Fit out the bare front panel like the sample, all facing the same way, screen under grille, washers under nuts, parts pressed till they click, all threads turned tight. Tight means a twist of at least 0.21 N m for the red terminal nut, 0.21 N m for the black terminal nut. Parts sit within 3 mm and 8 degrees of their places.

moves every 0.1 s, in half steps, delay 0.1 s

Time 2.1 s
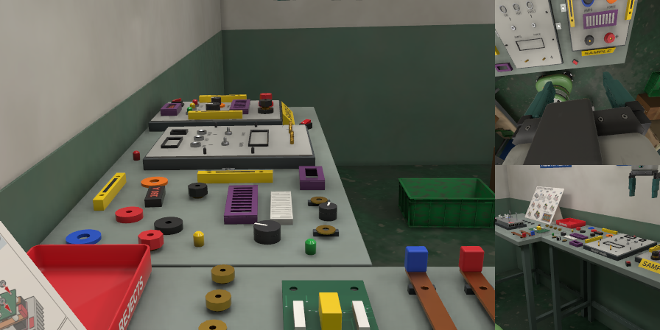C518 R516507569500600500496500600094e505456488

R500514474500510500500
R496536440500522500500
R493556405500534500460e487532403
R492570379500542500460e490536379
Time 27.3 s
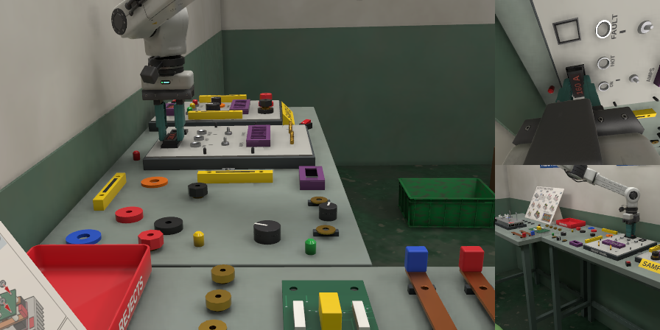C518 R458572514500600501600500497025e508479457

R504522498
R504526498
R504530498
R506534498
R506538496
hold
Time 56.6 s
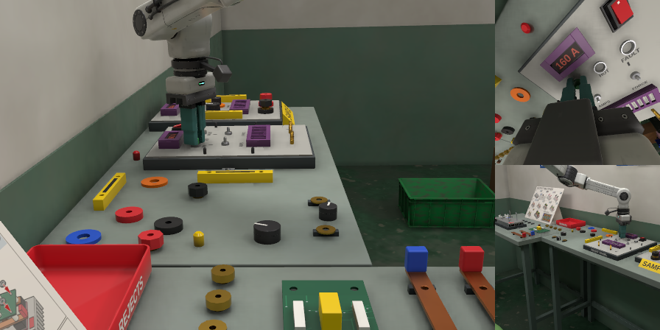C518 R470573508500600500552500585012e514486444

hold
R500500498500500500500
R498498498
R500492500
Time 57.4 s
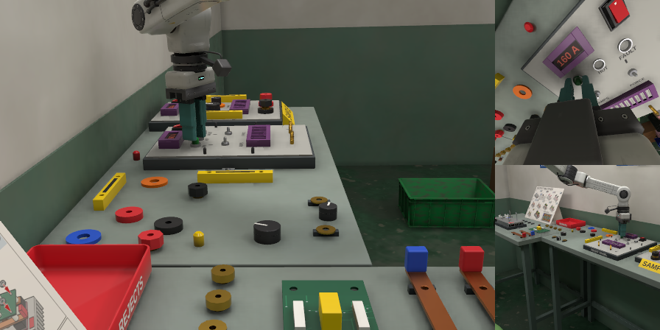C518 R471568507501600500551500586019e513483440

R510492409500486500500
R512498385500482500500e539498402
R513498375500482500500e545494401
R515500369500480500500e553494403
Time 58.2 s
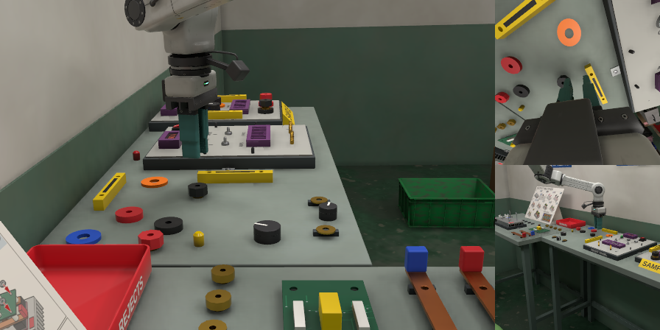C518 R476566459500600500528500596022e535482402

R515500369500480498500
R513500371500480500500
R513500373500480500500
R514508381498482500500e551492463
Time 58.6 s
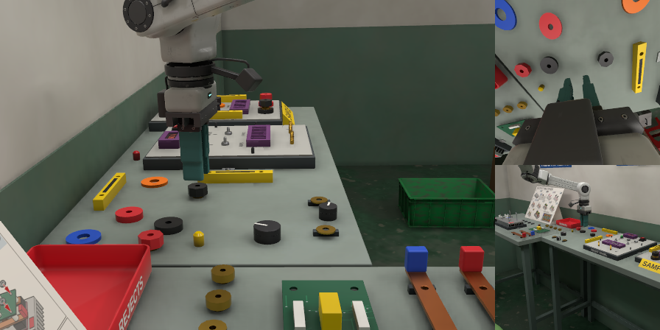C518 R480566427500600501511499599022e549481390

R513516395498484500500e540494475
R509524428500490500500e525506490
R505528460500494500500e512510499
R501520486
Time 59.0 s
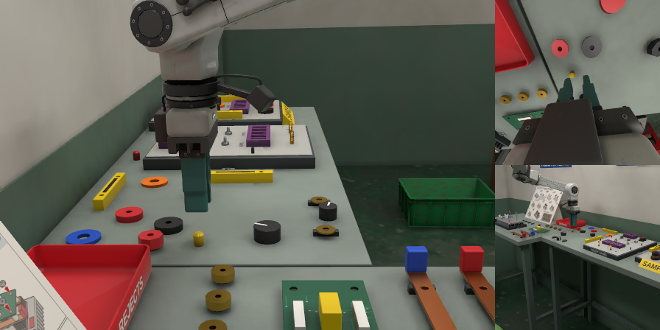C518 R482570412500600500504500600022e555481387

R500508496
hold
hold
hold
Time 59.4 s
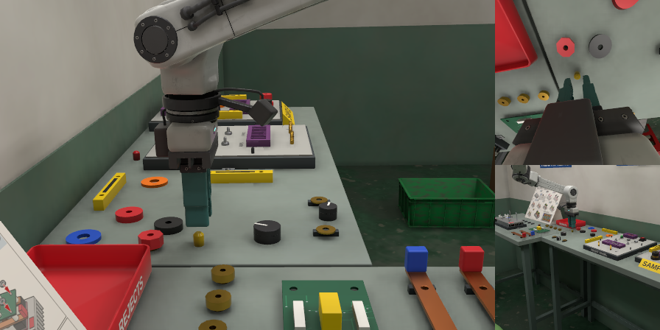C518 R482572410500600500503500600022e555481387

R496512500
R494524500
R496528500
R500524500
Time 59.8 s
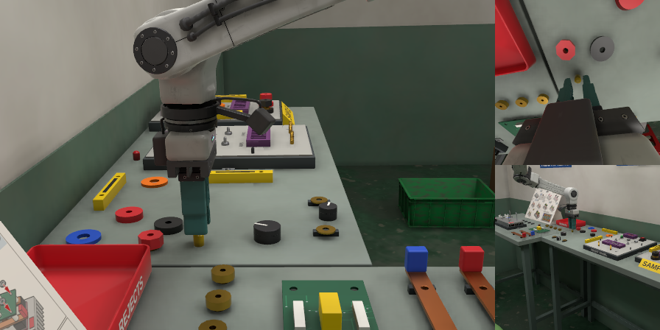C518 R481577410500600500503500600022e553484389

R500518502
hold
R500502500
hold
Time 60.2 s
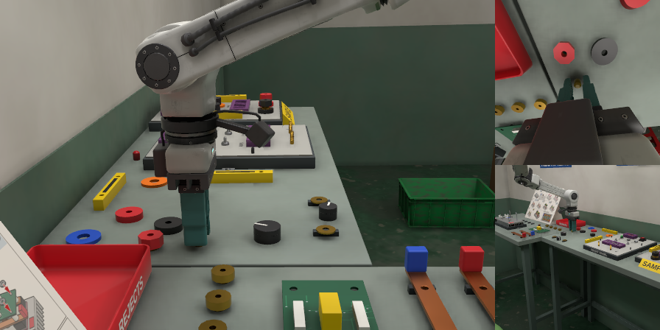C518 R481579410500600500503500600022e553485390

R500500500500500500478
hold
hold
hold
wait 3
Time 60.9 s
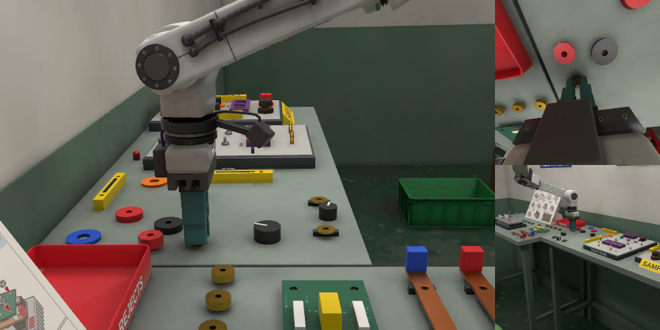C518 R481579411500600500503500600012e553485390

hold
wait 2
R501488510
R498474524
R494452556
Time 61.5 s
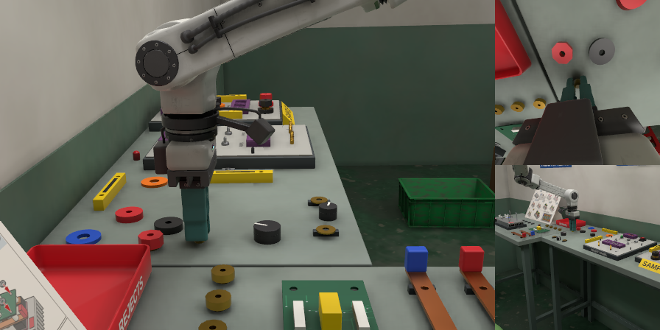C518 R481576413500600500503500600012e553484390

R492436590e472474502
R492444614e457480515
R489464624e448494530
R489484630e443508546
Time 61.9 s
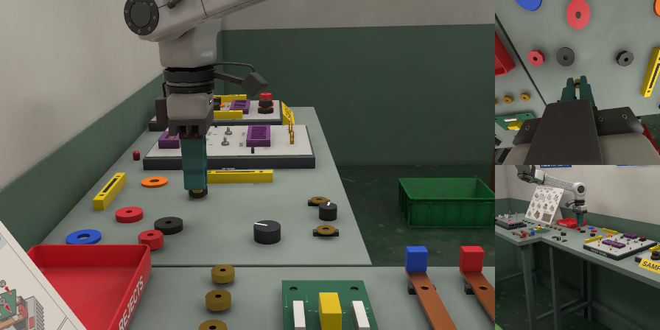C518 R479566435500600500503500600012e545481393

R489494632e440512556
R489500630e439514564
R489500628e441514570
R489498628e442512576
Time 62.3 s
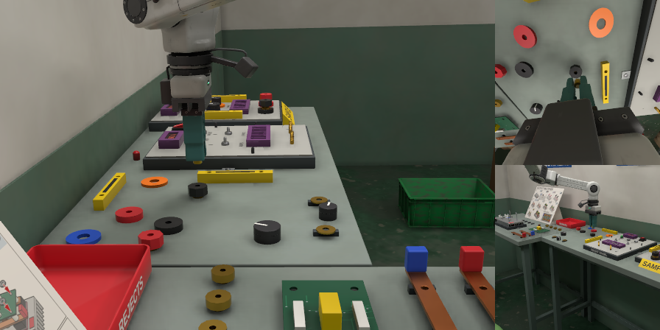C518 R476565462500600500503500600012e532483406

R489500630e444512584
R487500627e446508590
R489500628e449506595
R489498628500500500500e455504601
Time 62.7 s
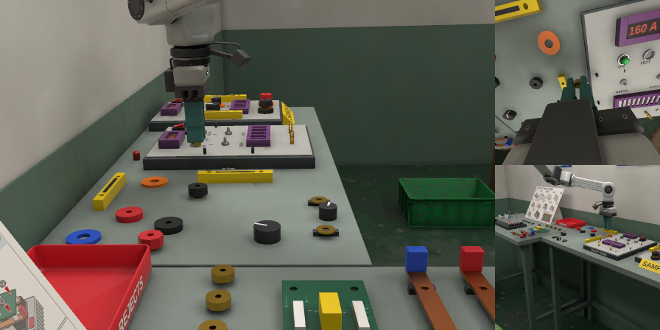C518 R473565490501600500503500600012e520485425

R489498628e460502605
R490500618e469498602
R493500604e475496593
R495502572e487496565
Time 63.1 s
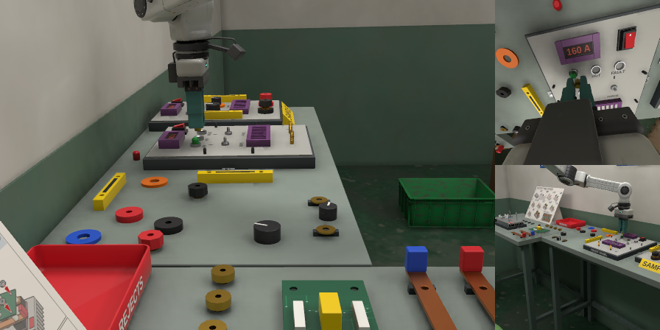C518 R471565517501600499503501600012e512485447

R497508538
R497516514
R500520504
R500512500
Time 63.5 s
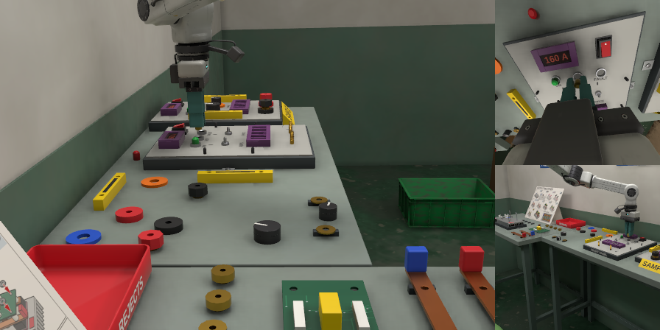C518 R471568520501600500503500600012e512486453

R500506498
hold
hold
hold
R500504500
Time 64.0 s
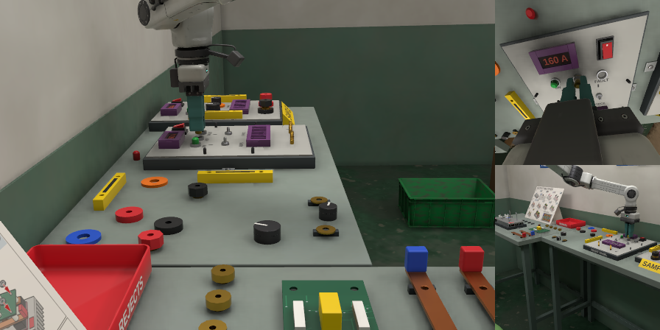C518 R471569520501600500503500600012e512486453

R500510500500500498500
R502512500
R500512500
R500510500
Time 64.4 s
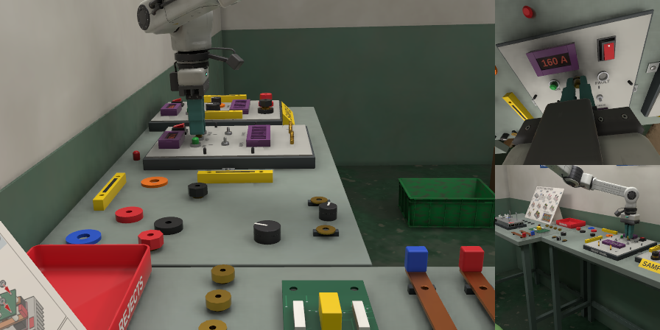C518 R471572520502600500503500600012e513487454

R500510500
R500508500
R502512498
R502516498
R504518498
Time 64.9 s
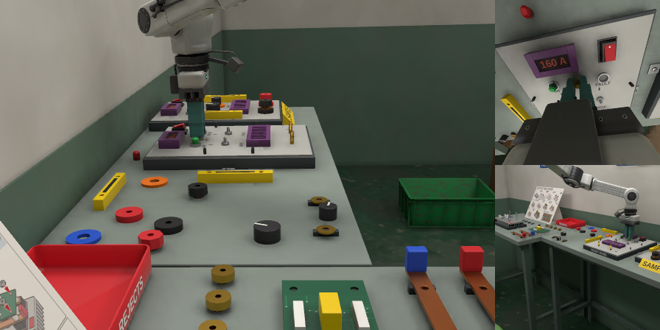C518 R471572520501600500503500600012e513488455

R504522498
R504526498
R504530496
R506534496
R506534496
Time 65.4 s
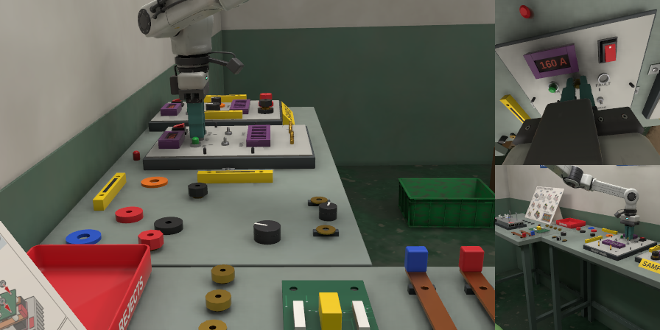C518 R471573520501600500503500600013e514488455

hold
hold
R504516498500500500508
R502504500500500500510
R500500500500500500507
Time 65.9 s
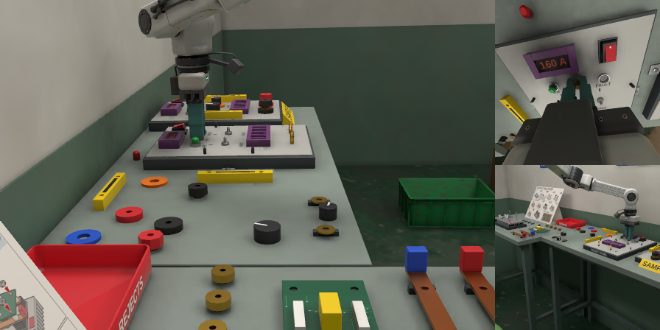C518 R471573520501600500503500600012e514488455

hold
hold
R502498500
R500488500
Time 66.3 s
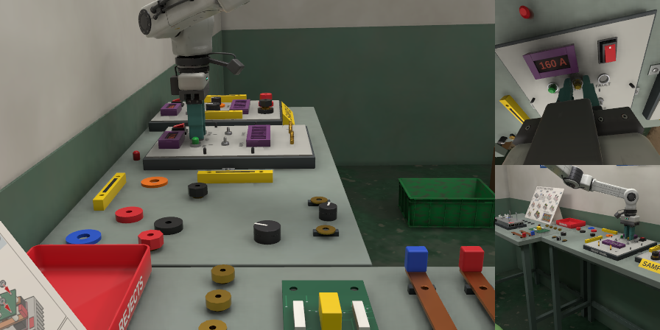C518 R471573520501600500503500600021e514488455

R496476498
R477456490500500504500e485472485
R451452481499500510500
R422466468501500516500
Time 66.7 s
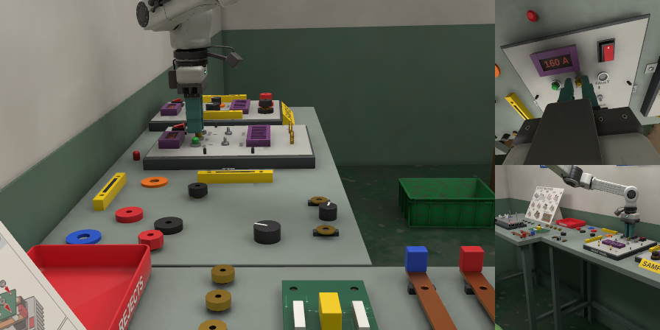C518 R465566518497600500503500600019e511484452

R404488461501500520500
R401512459500500522500
R410528464501500520503e497496520
R438536474501500514500
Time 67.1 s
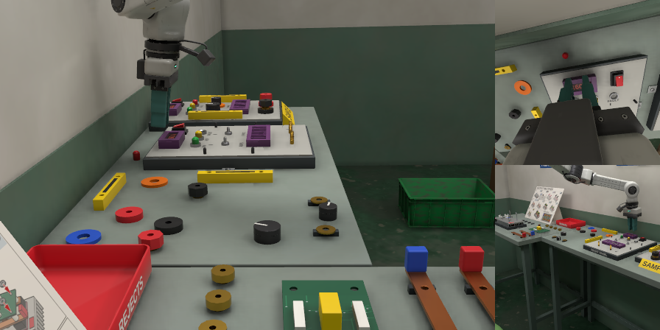C518 R446567510483599500503500600019e510482453

R465532485499500508500
R486522495500500504500
R496510500
hold
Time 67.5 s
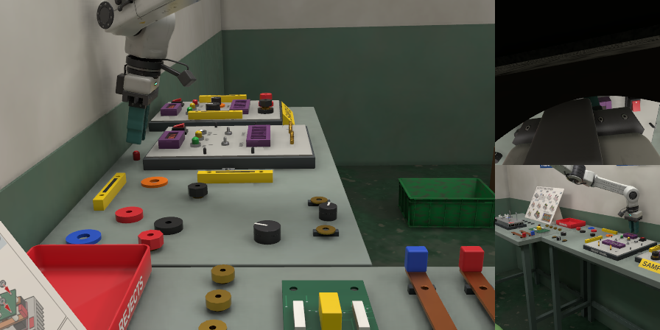C518 R441572508480598500503500600022e510483457

hold
hold
R500514502
R500526502
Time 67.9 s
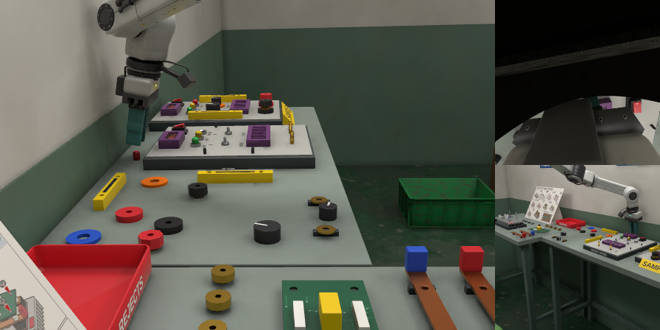C518 R441573508480598500503500600022e511483458

R502528502
R500524500
R500516500
R500508500
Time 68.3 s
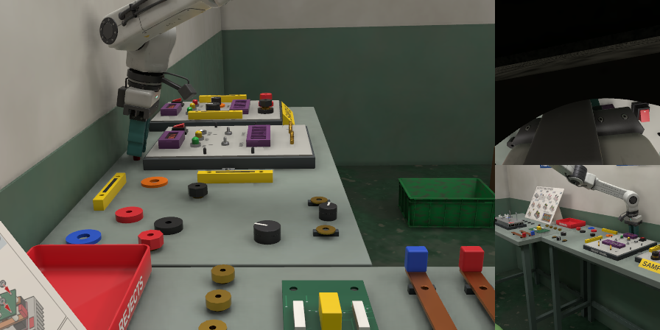C518 R441578508480598500503500600022e512486461

R500502500
hold
hold
R502498500500500500478
hold
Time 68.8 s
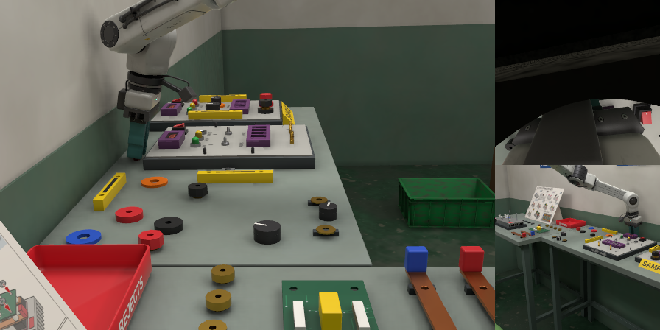C518 R441579508480598500503500600022e512486461

hold
R500500500
hold
hold
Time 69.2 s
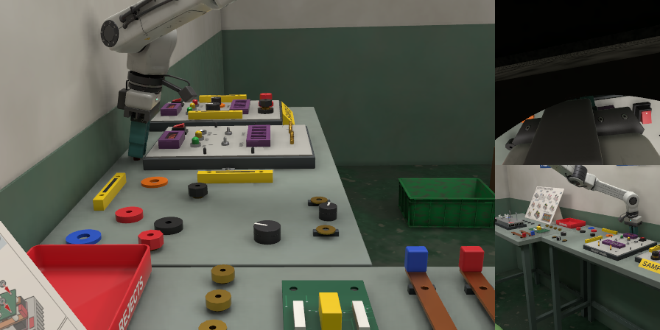C518 R441579508480598500503500600012e512486461

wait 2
R500488502
R506474504
R525448520
R551428540e489476451
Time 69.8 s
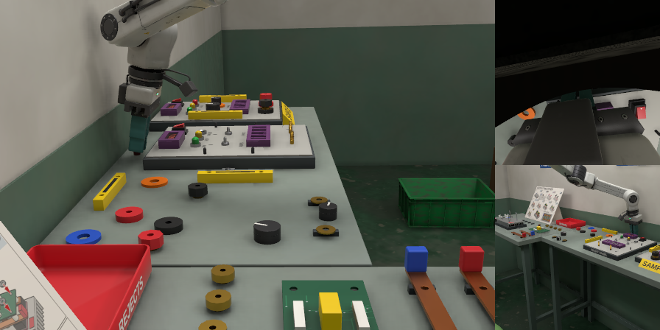C518 R443573510479598501503500600012e511484457

R580426562e489476463
R603440577e493484485
R608464584e499498510
R597490575500500498500e502506526
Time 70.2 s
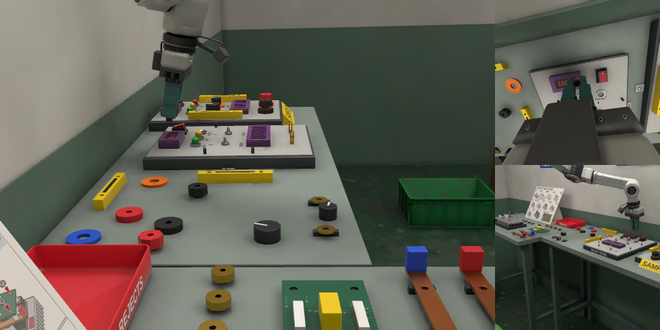C518 R465560527479598501503500600012e510481453

R566516553
R536530529
R515536511
R504532504
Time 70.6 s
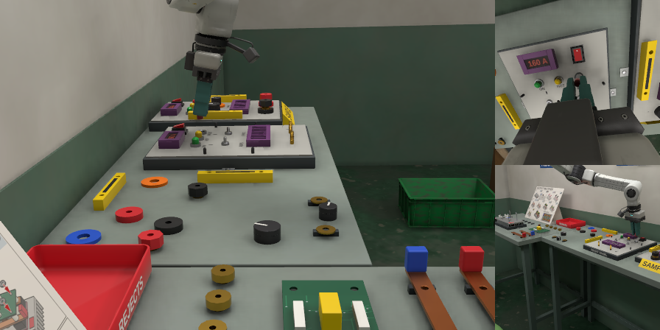C518 R472566533480598501503500600012e511484458

R500522500
R500508500
hold
hold
R500502500500500496500
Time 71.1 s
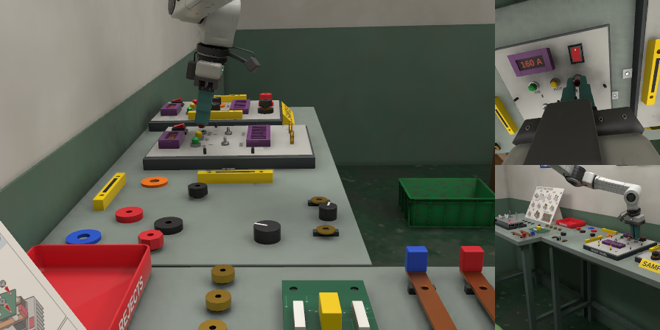C518 R472569533480598501503500600012e512486459

R500504500501500492500
R500506500
R502506500500500498500
R502510500
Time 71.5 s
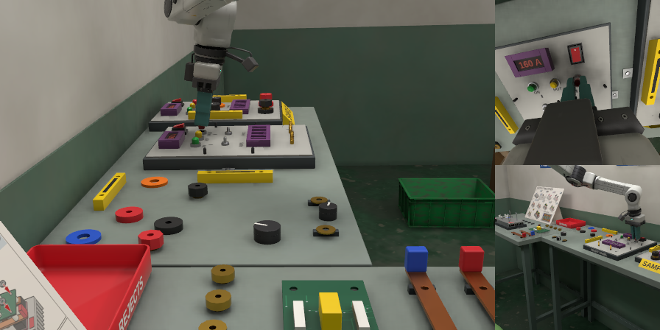C518 R472570533483599501503500600012e512486460

R500512500
R500510500
R500508500
R502508500
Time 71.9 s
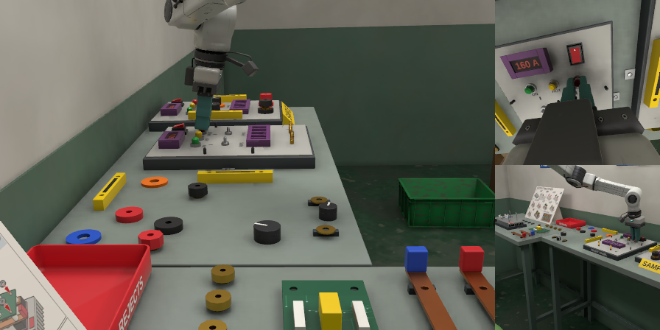C518 R472572533483599501503500600012e513487460

R502512498
R502516498
R504520498498500498500
R504524498
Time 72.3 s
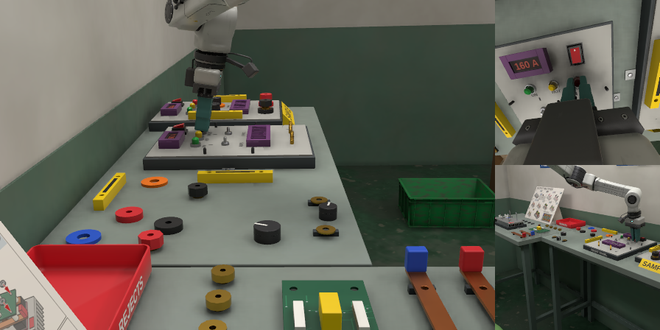C518 R472572533483599500502500600011e513488460

R504528498
R506532498
R506534496
R506532496
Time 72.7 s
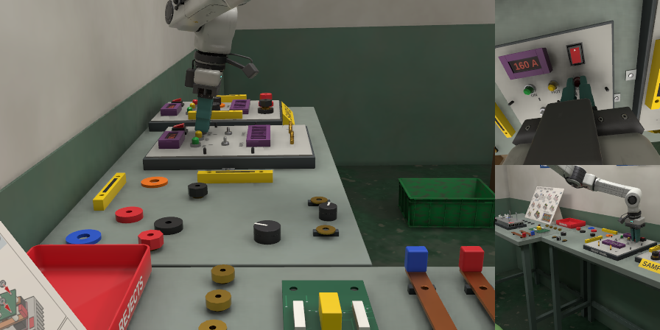C518 R472573533483599501503500600012e513488461

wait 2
R504516498500500500509
R502504500500500500510e496496500
R502500500500500500507
hold
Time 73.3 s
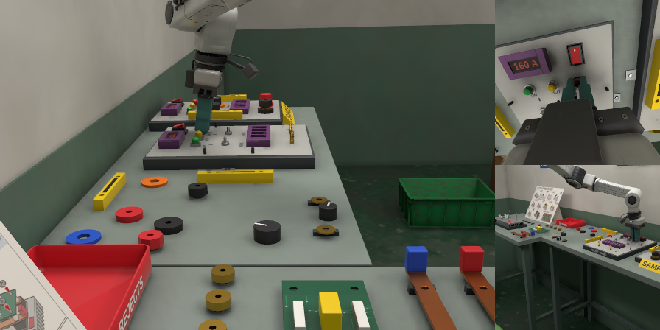C518 R472573533483599501503500600011e513487460

hold
R500498500
R500490500
R498480498500500500535
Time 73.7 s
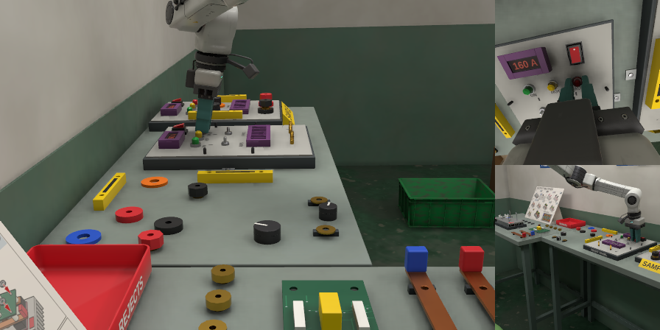C518 R472572533483599501503500600019e512487460

R497470490
R494468474
R484476441500500498500
R473490404e505494422
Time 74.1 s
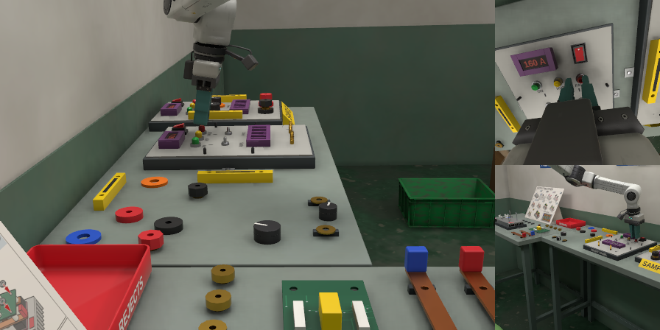C518 R471566529483599501503499600027e512485453

R466498379e513492407
R465500369500500498500e519494405
R463502365500500496500e525494407
R462502363e526494416
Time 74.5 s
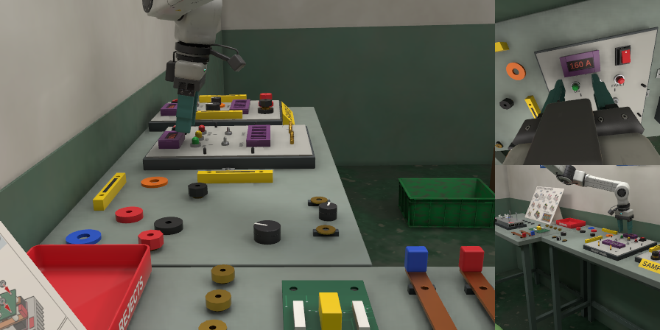C518 R464566503484599501503499600054e516484433

R464500363498500498500e527492424
R463500365498500498500e529490432
R463500365e528490440
R463500365500500498500e524490450
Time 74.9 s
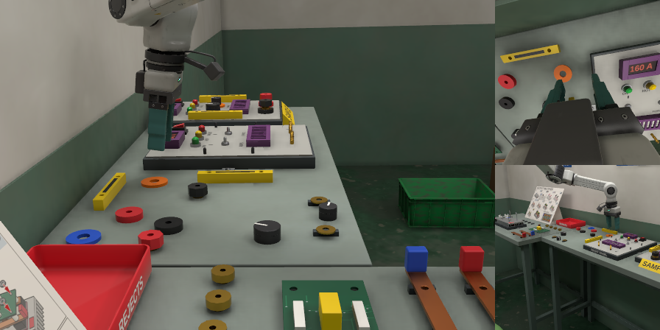C518 R455566470486599501503500600054e522482418

R461498365500500498500
R462498363500500498500
R464500363498500498500
R463502367498500498500
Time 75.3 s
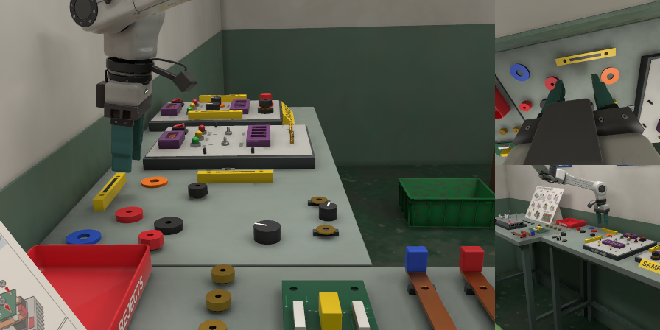C518 R448566444488599501503499600054e526481410

R465508375e492490501
R470516390500500498500
R479524424
R491528463
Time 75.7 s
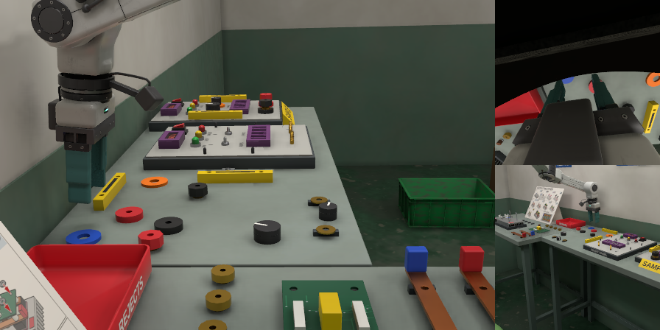C518 R441568419490599501503499600054e524480413

R497520488
R498508498
hold
hold
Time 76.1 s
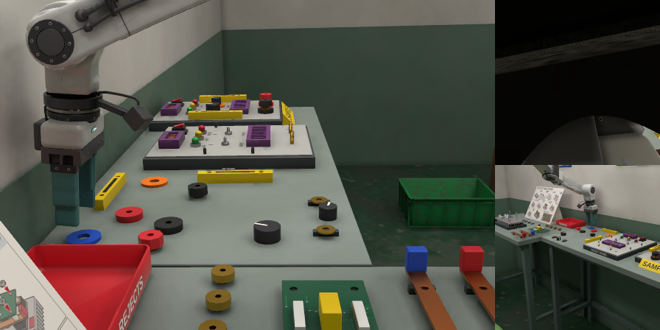C518 R441572416490599501503500600054e523481416

hold
R500500500
R498502500
R496504502
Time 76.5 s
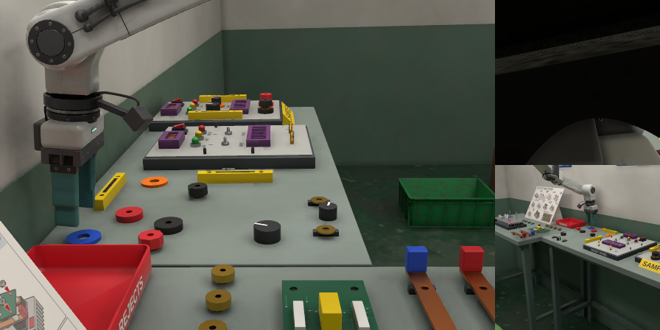C518 R440572416490599501503500600054e522481416

R496512504
R498522502
R500528500
R500530500
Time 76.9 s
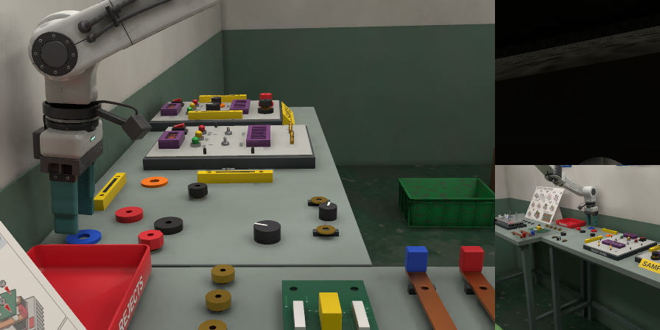C518 R440577416490599501503500600054e520482421

R500524500
R500516500
hold
R500502500
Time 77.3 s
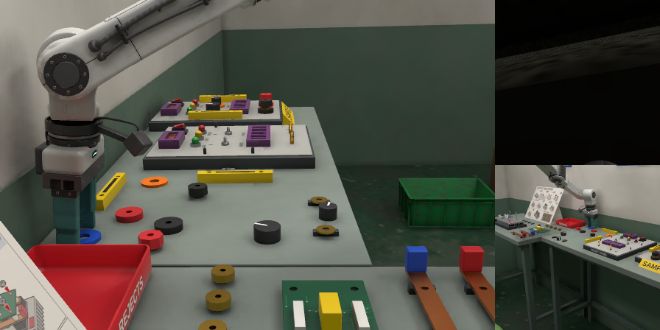C518 R440580416490599501503500600054e519484426

hold
R500500500500500500486
R500498500
hold
hold
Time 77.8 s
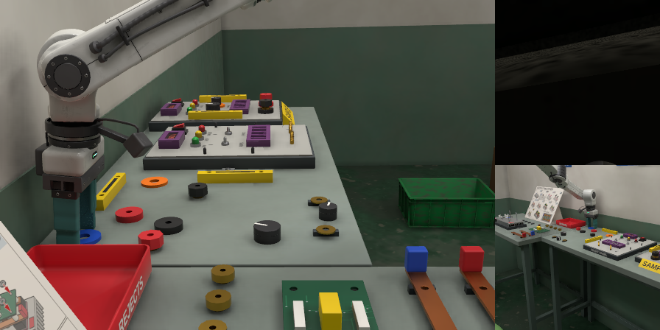C518 R440580416490599501503500600054e518484426

hold
hold
hold
hold
hold
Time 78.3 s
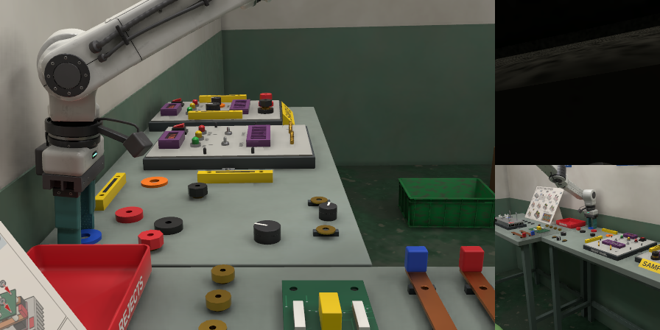C518 R440580416490599501503500600043e518484426

hold
R500500500500500500496
hold
hold
R505488510
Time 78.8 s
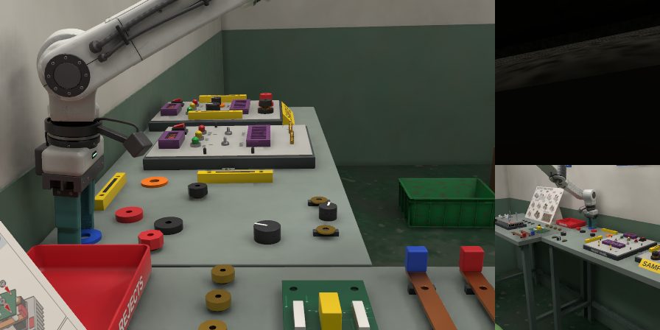C518 R440580416490599501503500600042e518484427

R511476521
R519464537
R526456556500500500500
R532450564e526480446
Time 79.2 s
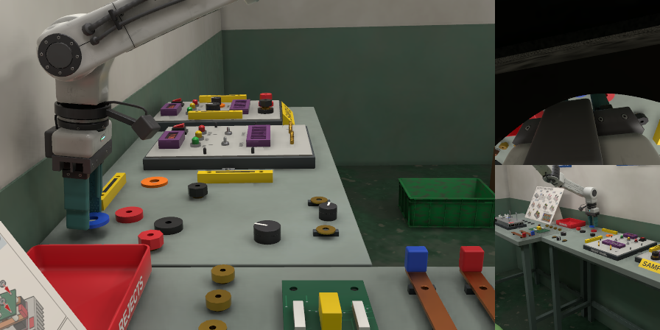C518 R444572426489599500503500600042e525483414

R542454583e519480457
R553464608e512490475
R559480624e502500494
R559492624
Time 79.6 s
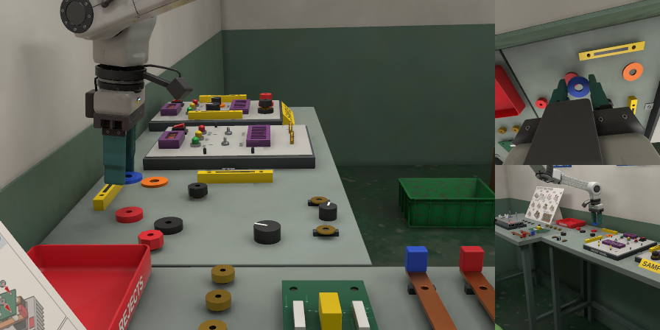C518 R453566445489599500502500600042e528480408

R559498626
R557500626
R557500624e477510540
R559500624e475510546
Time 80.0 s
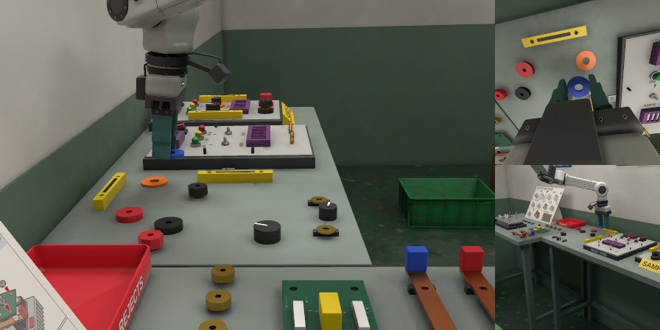C518 R465566472489599500503500600042e525483414

R559498624e474514554
R559500624e473518564
R554500616e475516566
R551500606e479514567
